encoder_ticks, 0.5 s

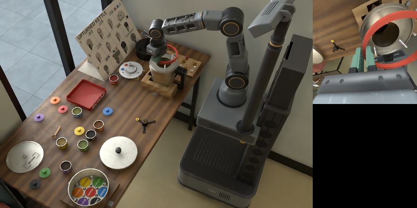R joints -12 8 105 0 66 26, 459 83 234, 1 0 -100, -24 -97 -1, 9. Torso joints 432. Base. Camera -59 1211 1420, 26 -57 -78, -91 -42 0
1915,2141,3240,2049,2801,2341,9,432,0,0,2048

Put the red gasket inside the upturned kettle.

1916,2145,3254,2047,2785,2340,0,432,0,0,2048
